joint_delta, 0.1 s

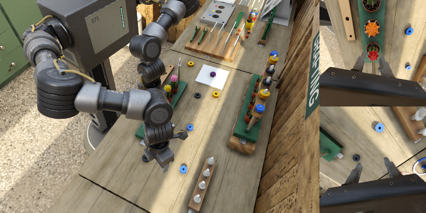R joints 106 26 -120 80 -70 19 -108, 604 -274 112, -1 1 -100, 95 -32 -1, 64. L joints 109 -17 -107 84 -69 20 99, 447 -108 133, 0 0 -100, 100 -6 0, 39. Torso joints 709. Camera 818 -540 847, -38 49 -78, 79 61 0

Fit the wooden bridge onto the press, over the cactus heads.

R501499500500499501500500 L532538528571491509548500
